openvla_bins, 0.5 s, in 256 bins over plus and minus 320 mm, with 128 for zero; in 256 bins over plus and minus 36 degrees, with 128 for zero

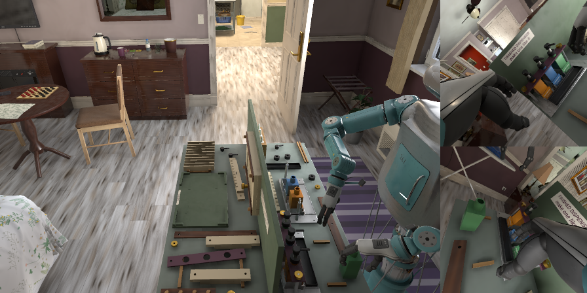R 434 285 1217, 2 84 53, -64 42 -64, 71, tips 15 4 125, 21 90 126, 4 90 126. L 422 362 928, -18 80 57, 95 30 -11, 60, tips 15 -9 125, 21 -84 125, 4 -85 125. Base. Camera 1050, -2 -84 -54

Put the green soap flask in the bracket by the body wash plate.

147 151 91 127 45 75 189 128 128 128 128 128 128 128 128 128 128 128 128 128 128 128 160 128 128 128 128 128 128 128 128 128 128 128 128
